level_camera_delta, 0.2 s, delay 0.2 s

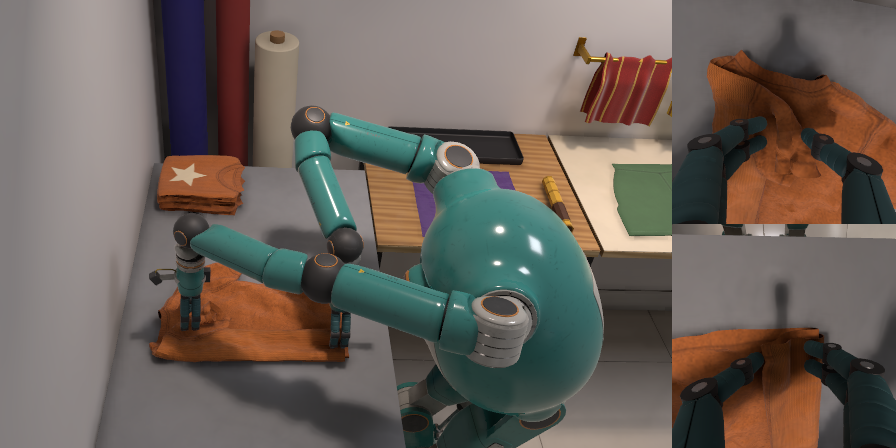R 112 1253 1100, 1 99 -13, 7 -13 -99, 44, tips 0 -31 145, 12 30 146, -12 30 146. L -214 1248 1121, -5 100 -8, -20 7 98, 37, tips 0 27 145, 12 -27 146, -12 -26 146. Base. Camera 1290, 6 65 76, 100 -9 0

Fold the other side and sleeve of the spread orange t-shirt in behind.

R500497507504500500499t500500500i500501500m500501500 L500497509501505501501t500500500i500500500m500500500 B500500500
